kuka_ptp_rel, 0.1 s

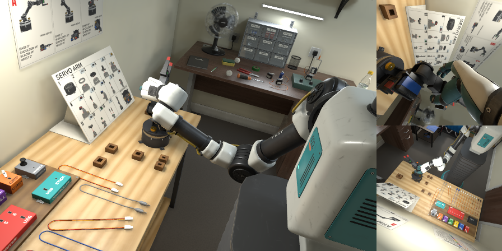R joints 20 15 95 -37 -66 -23, 524 -473 247, 1 -89 -45, 100 1 -1, 58, tips 15 10 125, 24 83 126, 6 83 126, -10 41 66, -21 39 59. Torso joints 351. Base. Camera 235 440 758, 13 -83 -55, -95 -27 17

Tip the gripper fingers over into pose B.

PTP_REL {A1 0.24, A2 -1.58, A3 0.45, A4 -1.45, A5 -0.61, A6 -0.50}
GRIP(58.8)
